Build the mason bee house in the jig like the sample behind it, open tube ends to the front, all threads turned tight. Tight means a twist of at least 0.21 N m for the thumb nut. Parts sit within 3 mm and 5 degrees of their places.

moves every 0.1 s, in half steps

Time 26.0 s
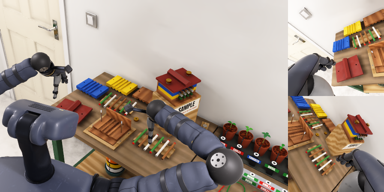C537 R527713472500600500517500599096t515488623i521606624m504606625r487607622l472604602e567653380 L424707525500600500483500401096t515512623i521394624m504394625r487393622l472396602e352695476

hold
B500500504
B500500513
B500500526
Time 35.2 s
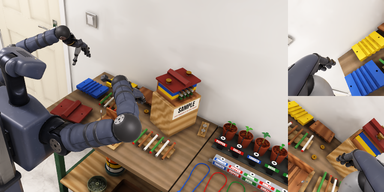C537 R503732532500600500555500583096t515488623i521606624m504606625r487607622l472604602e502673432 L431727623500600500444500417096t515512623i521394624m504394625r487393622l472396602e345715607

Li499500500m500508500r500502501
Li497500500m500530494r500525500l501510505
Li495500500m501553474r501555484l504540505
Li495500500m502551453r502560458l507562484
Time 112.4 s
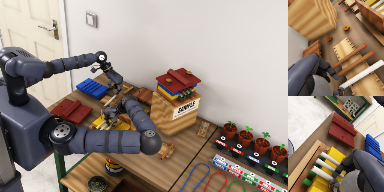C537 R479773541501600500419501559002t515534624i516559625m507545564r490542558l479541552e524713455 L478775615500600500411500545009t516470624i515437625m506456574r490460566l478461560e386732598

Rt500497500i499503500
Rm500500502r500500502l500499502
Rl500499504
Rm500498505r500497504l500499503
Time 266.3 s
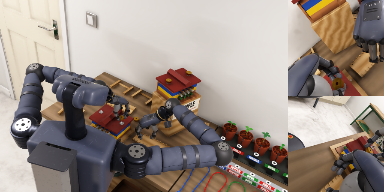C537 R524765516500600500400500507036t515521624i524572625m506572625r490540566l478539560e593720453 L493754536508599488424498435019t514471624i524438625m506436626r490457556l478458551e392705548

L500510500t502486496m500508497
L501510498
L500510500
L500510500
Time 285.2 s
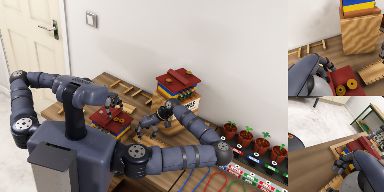C537 R524765516500600500400500507036t515521624i524572625m506572625r490540566l478539560e593720453 L485751542536590474443500418044t515494625i515414625m506457575r490460566l479461560e373714545

L500512500t500486500i500513500
L501514498t500489500i500511500
L500512500t500499500i500502500m500500499
L500512500t500495499i500506499m500500498r500499498l500500498
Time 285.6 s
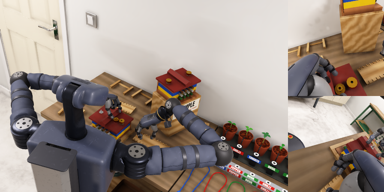C537 R525765516500600500400500507036t515521624i524572625m506572625r490540566l478539560e593720453 L485754542536590475443500418028t515483625i515424625m506457574r490460566l479461560e373715545

L500512500t500498500i500502500m500499500r499500500l501500500
L500512500t500497500
L500512500t500497500i500503500m500500501r500500501
L500512500t499500500i499500500
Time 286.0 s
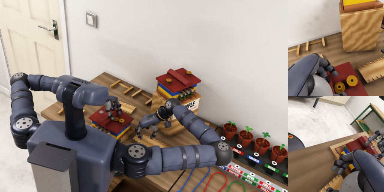C537 R524765516500600500400500507036t515521624i524572625m506572625r490540566l478539560e593720453 L485756542536590475443500418022t515479624i515428625m506456574r490460566l479461560e373717545

L498512499
L498512499t500501500i500499500
L500512500
L500512500
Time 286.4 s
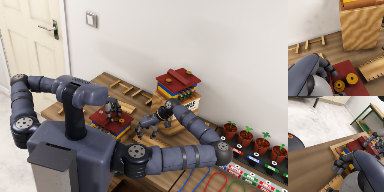C537 R524765516500600500400500507036t515521624i524572625m506572625r490540566l478539560e593720453 L485759542536590475443500418023t515480624i515427625m506457574r490460566l479461560e373718545

L500514500
L500512500
L500510500
L500510500
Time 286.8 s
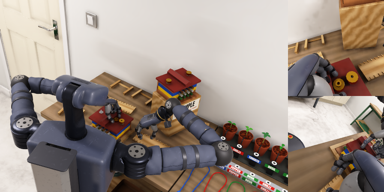C537 R524765516500600500400500507036t515521624i524572625m506572625r490540566l478539560e593720453 L485762542536590475443500418023t515480624i515427625m506457574r490460566l479461560e373720545

L500508500t500496500i500503500
Lt500488500i500511500
Lt500496500i500503500
Lt500491498i501507498m500500497r500500498l500500498
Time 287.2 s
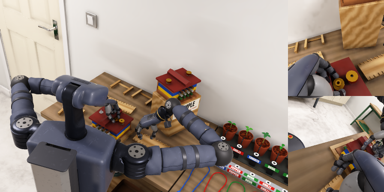C537 R524765516500600500400500507036t515521624i524572625m506572625r490540566l478539560e593720453 L485762542536590475443500418014t516474625i515433625m506457574r490460566l479461560e373721545

L500502500t500487497i501511497r500500497l500500497
L500496500m500500497l501500497
L500486500t500491498i501508498m500500497r500500497l501500497
L503472499t500494499i501507499m500500497r500500497
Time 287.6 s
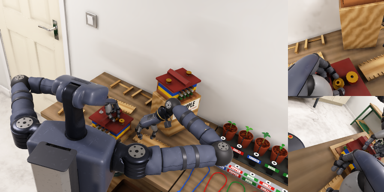C537 R524765516500600500400500507036t515521624i524572625m506572625r490540566l478539560e593720453 L485760542536590475443499418011t515471624i516435625m506457570r490460562l480461556e373720545

L501460498t500497499i500504499m500500497l500500498e503468499
L497456503501502503500m500500497r500499497l500499498
L492456510504504506500r499499498
L478462526513508516500m500499499l500499499
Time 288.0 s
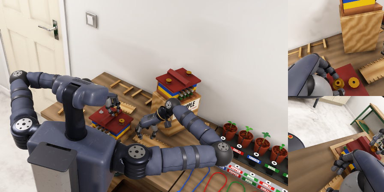C537 R525765516500600500400500507036t515521624i524572625m506572625r490540566l478539560e593720453 L484751544533592476442500419012t515472624i515435625m506457567r490459559l479460554e373713545

L458472544522512527500
L443490562531518537500
L433512573537522544500
L427528577543522546500
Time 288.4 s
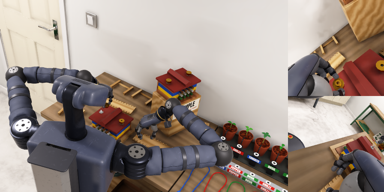C537 R525765516500600500400500507036t515521624i524572625m506572625r490540566l478539560e593720453 L470751558503600497431500427012t515472624i515435625m506456566r490459559l479460553e371707543

L425536577545522544500r500499500e478490490
L426542575546522543500t501495499i501505499e476494489
L426544575547522541500t501494499i501506499m500500499r500499499l500499500e474502488
L426546573548522537500t501492498i501507498m500500498l500499499
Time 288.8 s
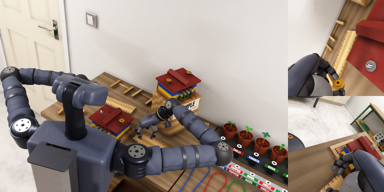C537 R524765516500600500400500507036t515521624i524572625m506572625r490540566l478539560e593720453 L453760576475592532420500440012t516472624i515435625m506456566r490458559l478459553e366706540

L424550572551522536500i501509498m500500497r500499498l500499498
L425556570550522531500t500490498i501510498r500499498
L432560564547520528500t500492498i501508498m500499498
L444562554539516521500t501491498i502509498r500499499
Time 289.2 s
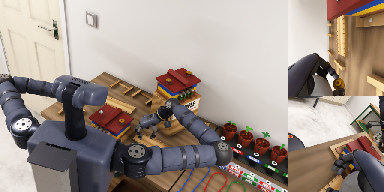C537 R524765516500600500400500507036t515521624i524572625m506572625r490540566l478539560e593720453 L437771591464567565412499452012t515472624i515435625m506455563r490458557l478459552e357714537

L459562540529514515500t501490498i502510497e481540489
L476552523518508509500t501492498i501508498e489528496
L490536511509504503500t500495499i500505499e498520499
L497518501t500496499i500503499m500501502r500501501l500500501
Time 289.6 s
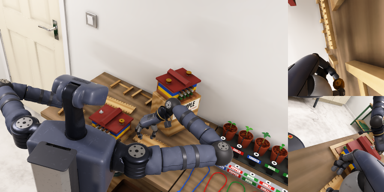C537 R524765516500600500400500507036t515521624i524572625m506572625r490540566l478539560e593720453 L433781596465558574410499457012t516472624i515435625m506455563r490457556l478459551e355721535

Lm500501503r500501502
L500498500l501501502
Lt500497499m500500502
L500500500
L500504500
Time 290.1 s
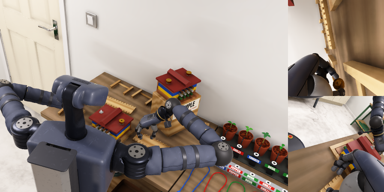C537 R524765516500600500400500507036t515521624i524572625m506572625r490540566l478539560e593720453 L433781596465558574410500457012t516472624i515434625m506456566r490458559l479460553e355721535

L502510501
L502512501
L502510501r500500501
Lt500499500i500501500r500500501
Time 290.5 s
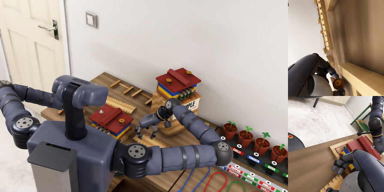C537 R524765516500600500400500507036t515521624i524572625m506572625r490540566l478539560e593720453 L433784597465558574410500457012t516472624i515434625m506456566r490458559l479460553e355723536

Lt500501500i500499500r500500499
Lt500502500i500498500r500500499
Lt500504500i500497500
Lt500505500i500496500
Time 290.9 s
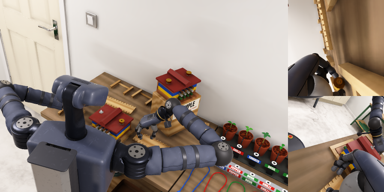C537 R524765516500600500400500507036t515521624i524572625m506572625r490540566l478539560e593720453 L433784597465558574410500457017t515475624i515432625m506456566r490458559l479460553e355723536

Lt500507500i500493500m500500502r500501503l500500502
Lm500501505r500502503l500501504
Lm500500506r500503504
Lm500500505r500501503l500501504
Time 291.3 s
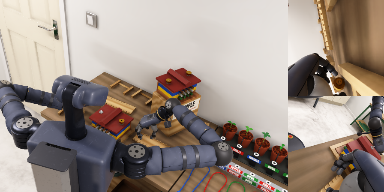C537 R524765516500600500400500507036t515521624i524572625m506572625r490540566l478539560e593720453 L433784597465558574410500457025t515481624i515425625m506456571r490461562l479461557e355723536

L497500501498500499500m500500503l500500502
L497498503486500493500r500500502l500500502
L496494505471498485500m500500501r500500502
L495490507456498480500
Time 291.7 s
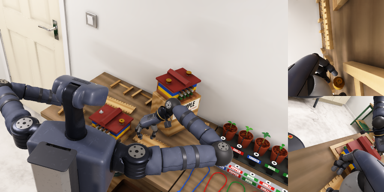C537 R524765516500600500400500507036t515521624i524572625m506572625r490540566l478539560e593720453 L432784597469570564410500457026t515481624i515425625m506456574r490461565l478461559e354721535

L495490507447500476500r500499501
L497490509446500474500e500454496
L497492509450500475500e504464500
L497494509451500478500e500498500
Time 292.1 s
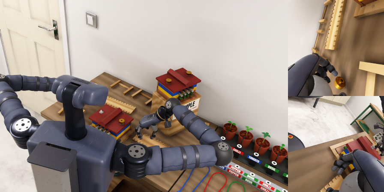C537 R525765516500600500400500507036t515521624i524572625m506572625r490540566l478539560e593720453 L432783598484593533410500457026t515481624i515425625m506456574r490460566l478461560e353712533

L495498509449500477500e497532501
L495500509444500473500e505554508
L495502509440500472500
L495504509436500470500
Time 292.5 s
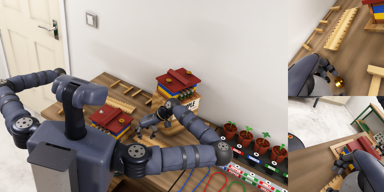C537 R524765516500600500400500507036t515521624i524572625m506572625r490540566l478539560e593720453 L431783599503600492410499457026t515481624i515425625m506456574r490460566l478461560e354721535

L496504511433500469500
L496506511433500467500
L496506511441500470500
L497506509453500478500
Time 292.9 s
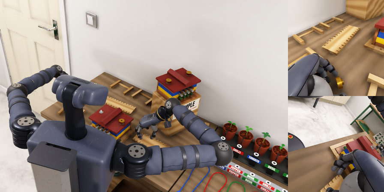C537 R524765516500600500400500507036t515521624i524572625m506572625r490540566l478539560e593720453 L431783599524583450410500457026t515481624i515425625m506456574r490460566l478461560e368731542

L497504503469500486500
L498502499
L498500499496498499500
hold
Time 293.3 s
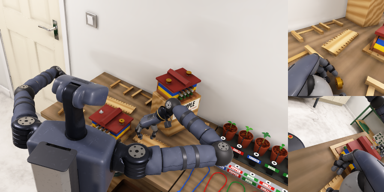C537 R524765516500600500400500507036t515521624i524572625m506572625r490540566l478539560e593720453 L431783599528576442410500457026t515481624i515425625m506456574r490460566l478461560e375734545

hold
L501502503
L503502503t500496500i500503500
Lt500489500i500511500
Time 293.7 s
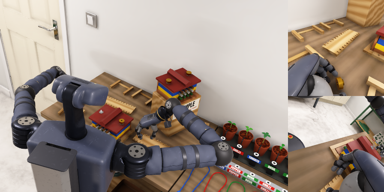C537 R524765516500600500400500507036t515521624i524572625m506572625r490540566l478539560e593720453 L432784599528576442410500457023t515479624i515427625m506456574r490460566l478461560e375734545

Lt500489500i500511500
Lt500496500i500505500
Lt500497499i500503499m500500499r500500499l501500499
Lt500493498i501507498m500500497r500500497l501500497
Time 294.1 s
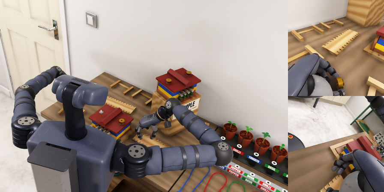C537 R524765516500600500400500507036t515521624i524572625m506572625r490540566l478539560e593720453 L432784599528576442410500457012t515472624i515434625m506456573r490460565l479461559e375734545

L500498500502500501500t500490497i501510497
L500492500507500505500m500500497r500500497
L501486498514500507500t501491498m500500497r500500497l500500498
L502486494531500514500m500500497l501500498
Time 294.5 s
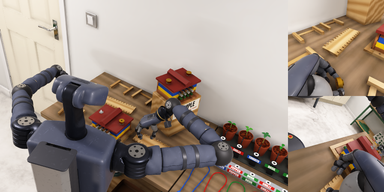C537 R525765516500600500400500507036t515521624i524572625m506572625r490540566l478539560e593720453 L432783600524582448410499457011t515471624i515435625m507456569r491460561l479461556e372733544

L503490491547500522500m500500497r500500497l501499498
L504492489562498529500m500500497r500500497l500499498
L505496487570500534500
Re500502500 L507496486567500531500m500500497r499499498l500500498e450446469
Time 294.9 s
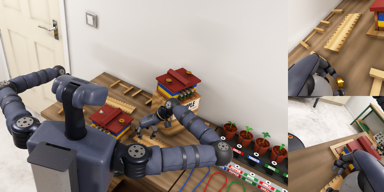C537 R524765516500600500400500507036t515521624i524572625m506572625r490540566l478539560e593720453 L432782599503600491410499456011t515471624i515435625m507456566r491460558l479460553e357724537

L507498486561502527500e468450477
L507502488556502527500m500500497r499499498l500499498
L506504489554502526500
L505502491553500524500
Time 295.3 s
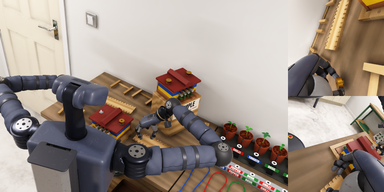C537 R525765516500600500400500507036t515521624i524572625m506572625r490540566l478539560e593721453 L432782598484594531410499457011t515471624i515435625m507456563r490459556l478459551e352716533

L503504491551500523500m500499500r500498499l500499499
L505506493552500526500
L504506495554500526500
L503508497544500520500
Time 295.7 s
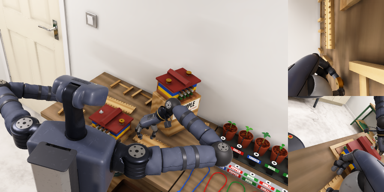C537 R524765516500600500400500507036t515521624i524572625m506572625r490540566l478539560e593721453 L432783597469572562410499456011t515471624i515435625m507455563r490457556l478458551e353721534

L503512499527500512500
L500510500515500506500
L500506500
Lt500496499i500504499
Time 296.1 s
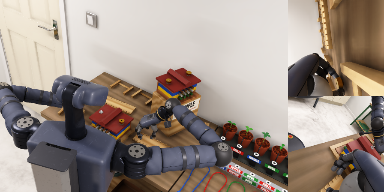C537 R524765516500600500400500507036t515521624i524572625m506572625r490540566l478539560e593721453 L433784598467564569410500456012t515471624i515435625m507455563r490457556l478458551e354725534

Lt500501500i500499500
Lt500502500i500498500
Lt500503500i500497500
Lt500504500i500496500
Lt500505500i500496500m500501504r500501502l500501501
Li500496500m500502507r500502506l501502505
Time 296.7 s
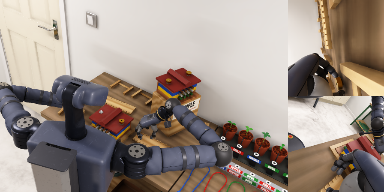C537 R524765516500600500400500507036t515521624i524572625m506572625r490540566l478539560e593721453 L433785598466564569410500456019t515476624i515430625m507455564r490457556l478458551e354725535

Lt500503501m500502507r500501505l500502504
Lm500500506r500501503l501502504
Li500499501m499499504r500500502l501502503
L500488500496500499500m499499503r500500502l501501503
